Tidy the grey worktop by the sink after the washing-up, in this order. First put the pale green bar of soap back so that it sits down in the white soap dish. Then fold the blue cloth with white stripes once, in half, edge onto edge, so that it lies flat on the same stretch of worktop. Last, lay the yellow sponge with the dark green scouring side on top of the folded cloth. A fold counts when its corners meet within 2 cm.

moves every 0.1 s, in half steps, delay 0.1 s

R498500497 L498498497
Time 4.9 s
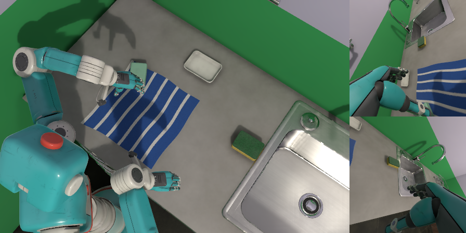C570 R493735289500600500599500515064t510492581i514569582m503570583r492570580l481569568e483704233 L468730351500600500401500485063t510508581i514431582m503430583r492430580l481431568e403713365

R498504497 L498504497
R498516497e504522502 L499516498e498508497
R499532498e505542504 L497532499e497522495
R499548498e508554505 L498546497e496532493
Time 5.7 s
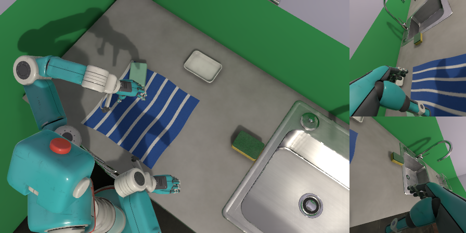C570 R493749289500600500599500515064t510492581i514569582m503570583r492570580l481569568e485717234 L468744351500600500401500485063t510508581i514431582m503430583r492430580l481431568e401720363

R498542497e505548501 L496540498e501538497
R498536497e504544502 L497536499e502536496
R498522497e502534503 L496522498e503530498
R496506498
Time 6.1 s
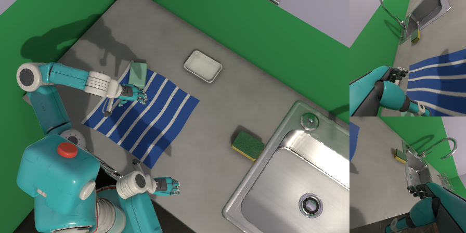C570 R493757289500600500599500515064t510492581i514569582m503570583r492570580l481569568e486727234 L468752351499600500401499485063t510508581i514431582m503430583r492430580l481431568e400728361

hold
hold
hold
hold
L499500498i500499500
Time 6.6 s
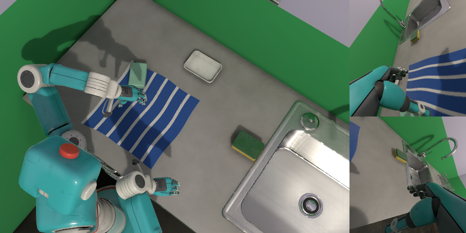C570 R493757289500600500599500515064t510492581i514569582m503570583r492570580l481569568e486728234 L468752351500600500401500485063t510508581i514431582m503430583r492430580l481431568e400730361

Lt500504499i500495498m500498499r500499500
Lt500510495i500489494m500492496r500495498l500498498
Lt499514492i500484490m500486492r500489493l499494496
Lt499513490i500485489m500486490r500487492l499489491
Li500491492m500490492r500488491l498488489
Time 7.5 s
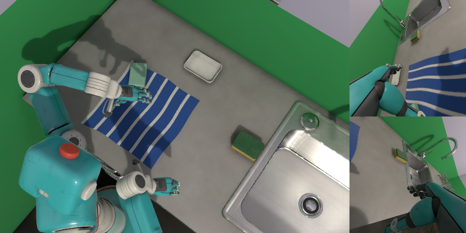C570 R493757289500600500599500515064t510492581i514569582m503570583r492570580l481569568e486729234 L468752351500600500401500485063t510524570i514414573m503413571r492412569l480418556e400730361

L496506514497502499500t500496504i500509505m500505504r500506504l501503503
L497520541494506497500i500509505l501503504
L496534568489508493500t500496504i500506503m500505504r500505504
L495544586486510492500m500505503r500505503l501502503
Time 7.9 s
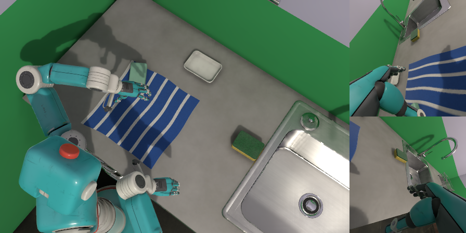C570 R493757289500600500599500515064t510492581i514569582m503570583r492570580l481569568e486729234 L468755357501600496401500488063t510521573i513424579m503417574r492417572l480420558e398731361

L495546594484512493500i501498498m500505503r500504503l501504504
L495548594484514493500t500498501i501498498r500503502
L495548594484514493500t500497502i500498498
L495548594484512493500t502497502i500498498
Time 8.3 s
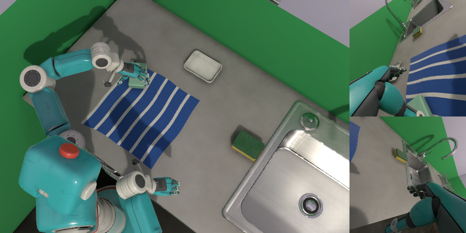C570 R493757289500600500599500515064t510492581i514569582m503570583r492570580l481569568e486729234 L467765376505598483400505496063t510518575i514425580m503422578r492421575l482424562e398737362

L496544588486510492500i500498498
L496536576489510493500t500499501i500498498
L496524551492508495500i500498498
L497510523i500498497
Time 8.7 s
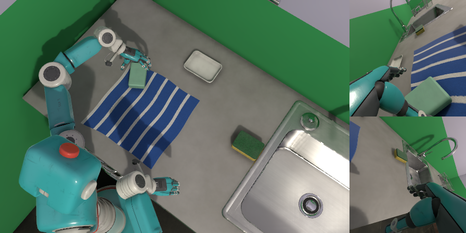C570 R493757289500600500599500515064t510492581i514569582m503570583r492570580l481569568e486729234 L467774394509596472401510503063t511516577i514425580m503422578r492421576l482424562e409743367

Lt499500500i500497498
L496498498
hold
L498502497t500498501i500502501m500502502r500502501l500502502
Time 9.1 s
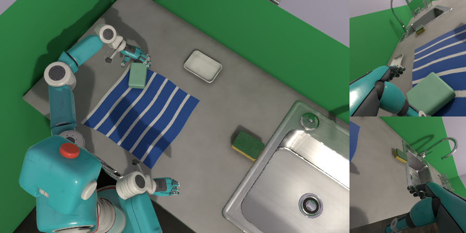C570 R493757289500600500599500515064t510492581i514569582m503570583r492570580l481569568e486729234 L467775395509596472401510504063t510516577i514422578m503422578r492421576l482424562e412744368

L498522497t500495502i500505502m500500501
L498542497t500487504i500508503m500502500r500502501
L496552498t501500500i501500500m500501501
L499548498500502500500t500501500i500502502m500505503r500504503l500506504
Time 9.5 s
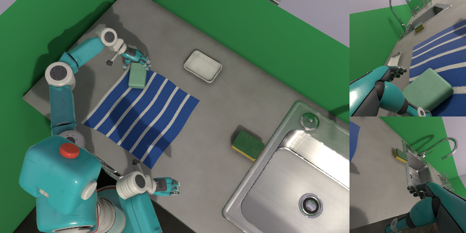C570 R493757289500600500599500515064t510492581i514569582m503570583r492570580l481569568e486729234 L467779395509596472401510504063t510510579i514427580m503423579r492423576l482426564e412744368

L499530498t500502500i500502502m500504503r500504503l500508505
L498512497i500506503m500505503r500505503
Lt500496502i500507502m500505502r500506501l500502502
L498500497m500506501r500506501
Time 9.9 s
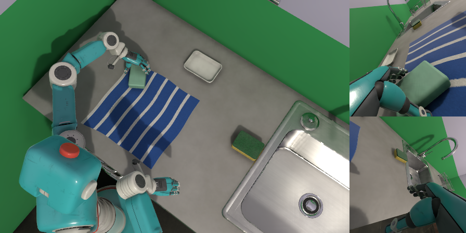C570 R493757289500600500599500515064t510492581i514569582m503570583r492570580l481569568e486729234 L467787396508596472401510505063t510510580i514431582m503429582r492428580l482433568e413746368

L498502497t500496502i500504501m500505500r500506500l500501501
Lt500496501i500499500m500504500r500505500l500504502
Lt500496501i500499500m500505500r500505500l500501500
Lt500499501m500505500r500501500
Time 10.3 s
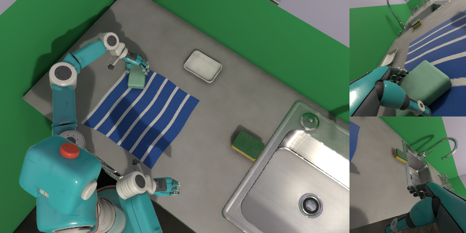C570 R493757289500600500599500515064t510492581i514569582m503570583r492570580l481569568e486729234 L467787395508596472401510505063t510507581i514433583m503435583r492435580l482434569e413746368

Lt500497501m500499500l500499499
Lt499484503i500508502m500503500r500503500l500495497
Lt499470501i499515502m500508500r500505501
Lt501461497i499521502m500512500r500507501l500497499
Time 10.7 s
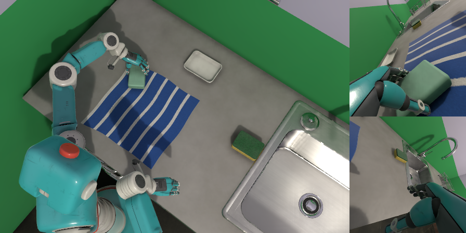C570 R493757289500600500599500515064t510492581i514569582m503570583r492570580l481569568e486729234 L467787395508596472401510505060t511504582i514434583m503435583r492436580l482433568e413746368

L499494498m500512499
L501468497502498499500t501464496i500521501m500513499
L508442498502494499500l500502502
L531436498502482496500l500503502
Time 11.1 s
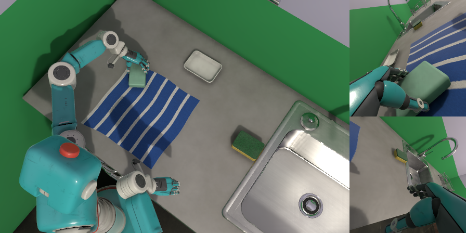C570 R493757289500600500599500515064t510492581i514569582m503570583r492570580l481569568e486729234 L467783396509596472401510504056t511501583i514435583m502436583r491436580l482430567e413745368

L559448502503466494500l500502501
L581470503502454492500
L592490506502450492500t500464496l500502501
L595498507504448491500m501513499l500503501
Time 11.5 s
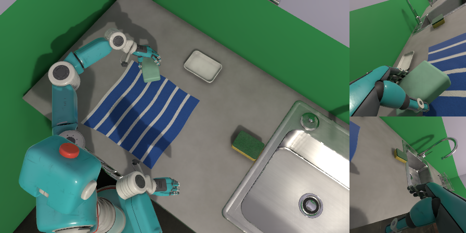C570 R493757289500600500599500515064t510492581i514569582m503570583r492570580l481569568e486729234 L481775397519596478403514479056t511501583i514435583m502436583r491436580l482434569e415745369

L595500504506446490500
L595498504506446490500
L595498504504448491500l499502501
L595498504504448491500
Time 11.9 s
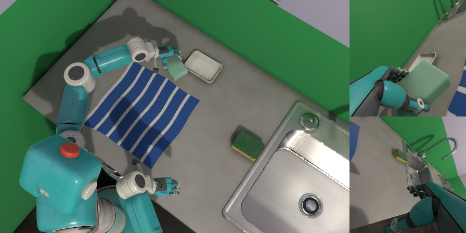C570 R493757289500600500599500515064t510492581i514569582m503570583r492570580l481569568e486729234 L499775399530595489417520449056t511502583i514436584m502437583r491436581l482436570e426748369

L593500503504448491500
L580498501505454492500
L560498499504464495500
L531498498503480498500t498463496r501506500
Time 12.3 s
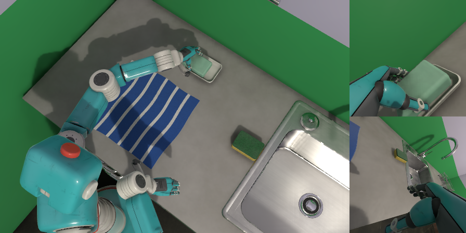C570 R493757289500600500599500515064t510492581i514569582m503570583r492570580l481569568e486728234 L521775401538592505444527422055t512502583i514436584m502437583r491437581l482436570e445751365

hold
hold
hold
hold
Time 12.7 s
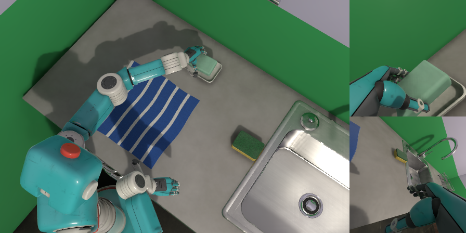C570 R493757289500600500599500515064t510492581i514569582m503570583r492570580l481569568e486728234 L523775402538592508448528419056t511502583i514436584m502437583r492437580l482436570e451751362

L497498495
L497500495
L496510498
L498522501
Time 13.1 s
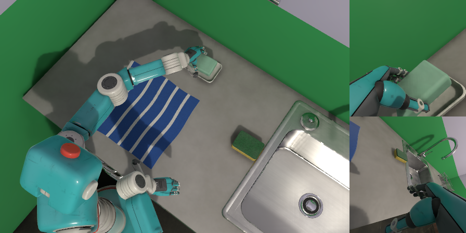C570 R493757289500600500599500515064t510492581i514569582m503570583r492570580l481569568e486728234 L524776402538592508448528419056t511502583i514436584m502437583r492437580l482436570e451751362

L499530503499502498500t497463496i500519501m501512499r501507500l500501500
L501532502
L499528503500502500500
L497524499
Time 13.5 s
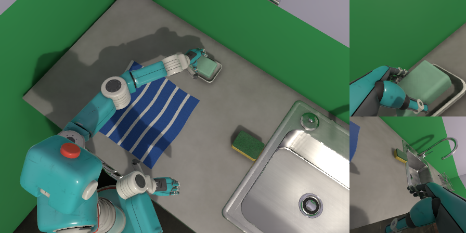C570 R493757289500600500599500515064t510492581i514569582m503570583r492570580l481569568e486728234 L525781403538592507448528420056t510502583i514436584m503437583r492437580l482436570e454753360

L495512496502502499500
L494502494t499472499i500514501m500509499r500505500l499501500
Lt499491501i500505501m500503500r500502500
R499500498 Lt500501500i500499500m500499500r500499500l500499500
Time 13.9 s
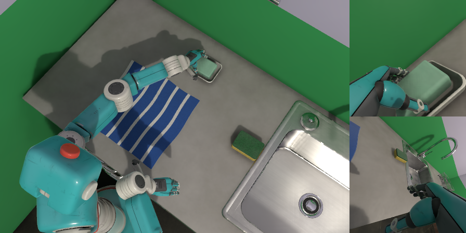C570 R493757289500600500599500515064t510492581i514569582m503570583r492570580l481569568e486728234 L525785404539592507447528420056t511502583i514436584m503437583r492437580l482436570e456755358

Lt499503499i500497499m500497500r500497500l500497499
L495500496500500500500m500497500r500497500
Lr500498500
hold
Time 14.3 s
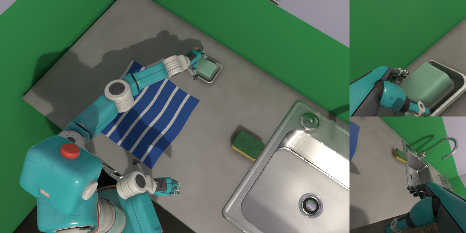C570 R493757289500600500599500515064t510492581i514569582m503570583r492570580l481569568e486728234 L525785404538592507447528420061t510505582i514435583m502434583r492434580l482433569e456755358

hold
Li500497499m500497500r500497500l500497498
Lt500501500i500496499
Lt500502500i500495499r500497500l499498499
R497500499t500504501i500497501m500495500r500495500l500497502 L495494491
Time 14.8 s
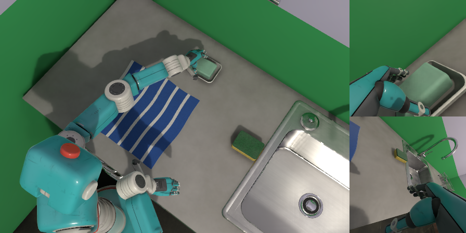C570 R493757289500600500599500515064t510492581i514569582m503570583r492570580l481569568e486728234 L525785404538592507447528420063t510506582i514433583m502431583r492430580l482431567e456755358

R492506507502494499500t500512501i500488501m500488500r500488500l500491504e500500504 L488470488m500499499
R489516516502486499500t500513500m500488500r500488500l500490504e498494508 L481442483500502500500t500497500i500502500m500504499r500505500l500504502
R485522523501480497500t500510500i500490500m500490500r500490500l500491502 L465434476503516501500t500487500i500510500m500512499r500513500l501510505e441474535
R485522525501478497500t500503499i500499499m500495500r500495500 L448444468507532500500t500487500m500513500
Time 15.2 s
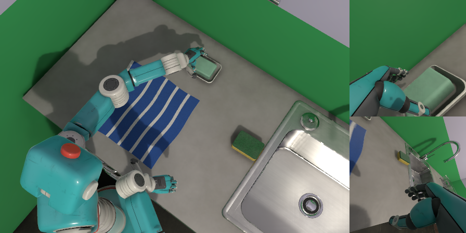C570 R492759291500600500598500519047t510503583i514559584m503560583r492560580l481561571e486728235 L524780403538592507446528421063t510506582i514433583m502431582r492430580l481431568e452753361

R485520523502482499500t500502500i500497500m500497500 L437468465508544502500t500490500i500508499m500511500r500511500l500505502
R490516518502486499500t500505500i500500499r500499500 L436488463510552501500i500502499m500505500r500505500l500504501
R492514514502488499500t501516498i500494500m500496499 L436500463510556501500t500496500i500501500m500501500r500503500l500505500
R491512512500488500500t500504500i500498500m500498500 L436504466511558503500t500499500i500503500m500501500
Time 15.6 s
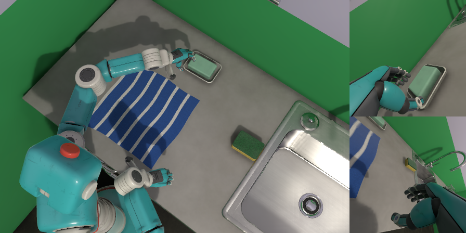C570 R490764296501600501594498533035t510509582i514555583m503554583r492555580l481556572e487729238 L511773396538592500423532445038t510492582i514444583m502445582r492445580l482443573e434749368

R491512512500488500500t500496500m500501500 L436504466511556503500l499500499
R492512514502488499500i500501500 L436504466511556503500t500501500i500502500l499498499
R491512512502488499500i500501500 L436504466510556501500
R491512512501490497500 L437504468510558501500
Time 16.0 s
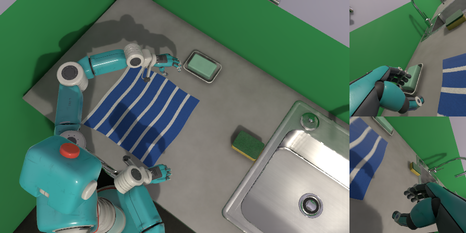C570 R488766299502600501591498540033t510510582i514553583m503554583r492554580l481556572e487731240 L499774390535593493408533478035t510491582i514446583m502446582r492445580l483446573e421747369

R491512512501490497500t500499500 L438504467510558501500
R491512512502488499500 L438502467510558501500
R491512512500488500500 L437504465510558501500
R491512512500488500500 L436504466513558502500
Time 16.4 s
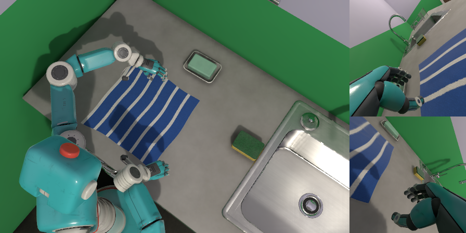C570 R487769303502600502587497549036t510508582i514554583m503554583r492554580l481556572e488733242 L484775383529595485408532524036t510492582i514446583m502446582r492445580l483446573e413744368

R492512514502488499500 L436504466513556502500
R491512512502490499500 L436506466511556503500
R491512512502490499500 L438506467511556503500
R491512512500488500500 L438504467511556503500
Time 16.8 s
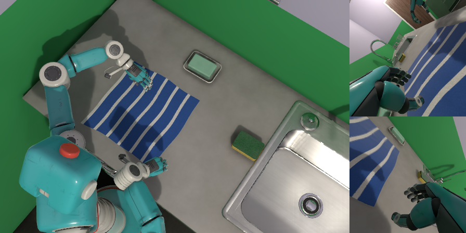C570 R485772306503600503583496556036t510508582i514554583m503554583r492554580l481556572e488735244 L471777376521596483426527561036t510492582i514446583m502446582r492445580l483446573e408743367

R494512513500488500500 L437504468511556503500e486506496
R492512514501488497500 L436506466511556503500
R491512512501490497500 L437506465511556503500
R491512512502490499500 L437506465511556503500
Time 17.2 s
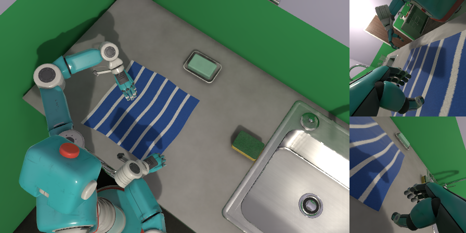C570 R484775310503600503578495563036t510508582i514554583m503554583r492554580l481556572e488736246 L458778370512598484456520588036t510492582i514446583m502446582r492445580l483446573e404743366

R491512512502488499500 L438504467511556503500
R491512512502488499500 L437504468511556503500
R491512512500488500500 L436504466511556503500
R491512512500488500500 L437506465508556502500
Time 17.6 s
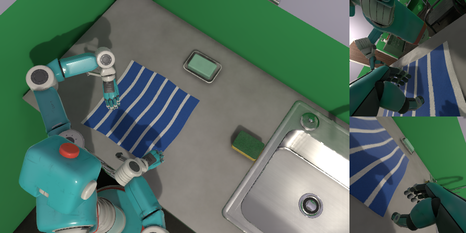C570 R483777313504600504572495569036t510508582i514554583m503554583r492554580l481556572e488738248 L445779363505599488495512599036t510492582i514446583m502446582r492445580l483446573e399742364

R491512512502490499500 L437506465508554502500
R492512514502490499500 L438506467511554503500
R493510511502490499500 L445504470511548503500
R493508509500492500500 L455502475508540502500e484478484
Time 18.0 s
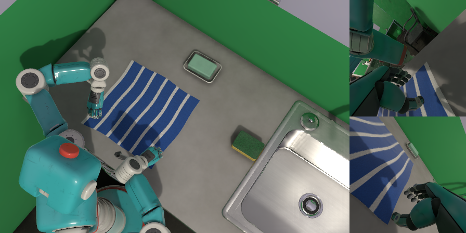C570 R481780316504600505567494574036t510508582i514554583m503554583r492554580l481556572e488740251 L432781357500600495534505594036t510492582i514446583m502446582r492445580l483446573e393740360

R495504503499496498500 L472500484503522501500
L489500493500508500500
hold
hold
